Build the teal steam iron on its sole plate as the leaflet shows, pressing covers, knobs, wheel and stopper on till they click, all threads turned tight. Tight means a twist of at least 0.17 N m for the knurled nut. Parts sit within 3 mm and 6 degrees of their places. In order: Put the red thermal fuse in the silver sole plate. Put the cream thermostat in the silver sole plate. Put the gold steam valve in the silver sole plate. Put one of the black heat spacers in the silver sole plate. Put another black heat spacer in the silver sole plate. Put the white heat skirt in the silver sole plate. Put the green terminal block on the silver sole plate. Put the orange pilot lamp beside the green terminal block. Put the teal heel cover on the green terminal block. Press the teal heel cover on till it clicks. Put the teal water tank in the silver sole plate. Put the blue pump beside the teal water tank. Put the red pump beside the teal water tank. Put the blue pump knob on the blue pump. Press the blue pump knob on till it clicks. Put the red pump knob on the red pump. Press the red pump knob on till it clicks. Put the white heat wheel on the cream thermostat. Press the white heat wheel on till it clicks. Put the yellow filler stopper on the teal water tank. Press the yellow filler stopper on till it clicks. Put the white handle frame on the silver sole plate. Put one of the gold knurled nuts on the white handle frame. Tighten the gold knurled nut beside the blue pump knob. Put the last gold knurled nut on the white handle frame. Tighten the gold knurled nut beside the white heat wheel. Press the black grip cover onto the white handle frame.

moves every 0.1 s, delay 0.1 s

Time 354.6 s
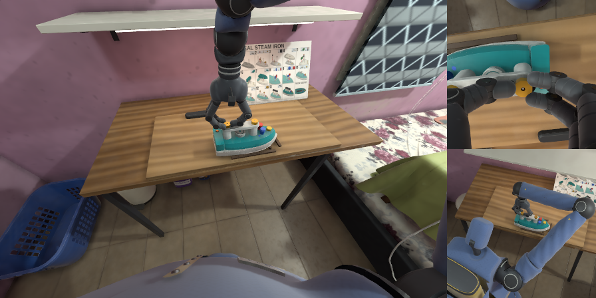C548 R504586357500600500401500517013t500481658i515516660m485517660e607471336 E503548

R499499498500549500500e502508505
R499499498500549500500t500504498i500496498m500496498
R499498498500549500500t500502499i500499499m500498499e503507504
R499499499500548500500t500499500i500501500m500501500
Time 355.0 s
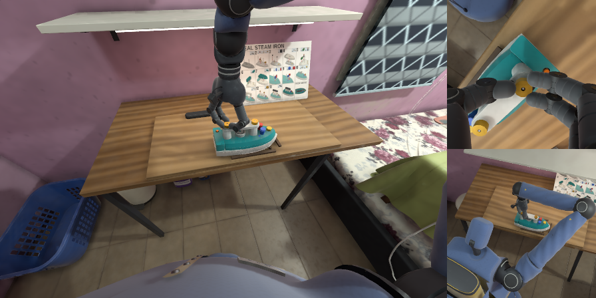C548 R504587357501600500437501578013t500481658i515517660m485517660e608474338 E503548

R499499499500537500500t500498500i500502500m500502500
R499499499500519500500t500497500i500503500m500503500
Rt500496500i500504500m500504500
Ri500504500m500504500
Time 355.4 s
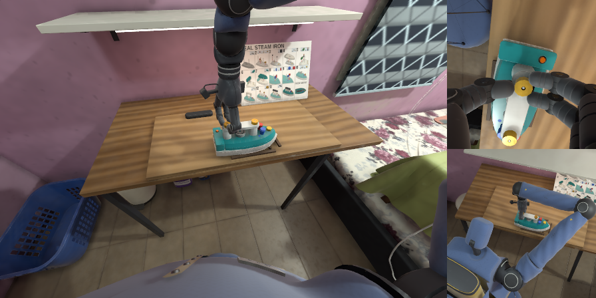C548 R504587357501600500467500594018t500479658i515519660m485519660e608476339 E503548

Ri500503500
Ri500502500
R499499499500489500500m500501500e500497497
R499499500500471500500
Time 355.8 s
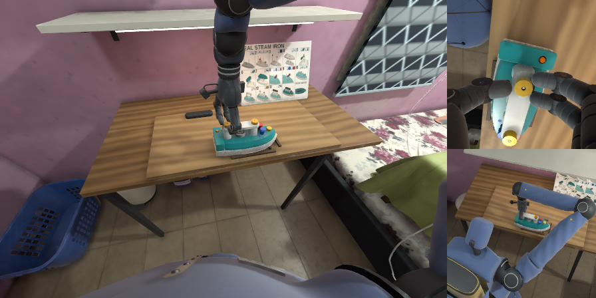C548 R504587357501600500465500594024t500476658i515523660m485522660e608476339 E503548

R499498500500457500500
R500499500500452500500e500495496
R500499499500452499500
R499499499500451499500e499493496
